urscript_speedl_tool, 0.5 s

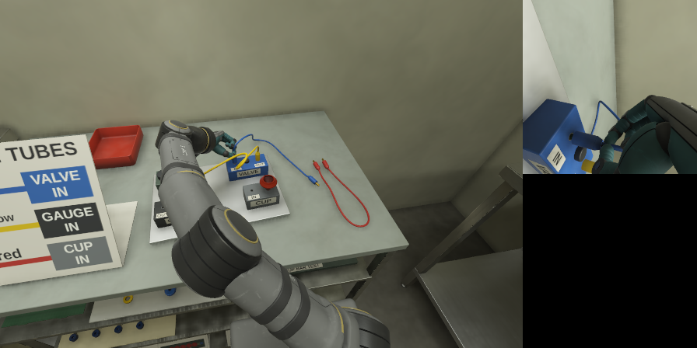R -69 472 540, 71 71 4, -4 -1 100, 0, tips 15 32 88, 16 44 90, 6 38 57. Base. Head -10 46. Camera 558, 0 72 70, 100 0 0

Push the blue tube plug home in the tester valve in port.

speedl(in_tool([0.009, -0.001, 0.013, 0.00, 0.00, 0.00]), a=5)
rq_move(254)
set_thumb([0.000, 0.000, 0.000])
set_index([0.000, 0.000, 0.000])
set_middle([0.000, 0.001, -0.006])
set_base([0.000, 0.000, 0.000])
set_head([0.00, 0.00])
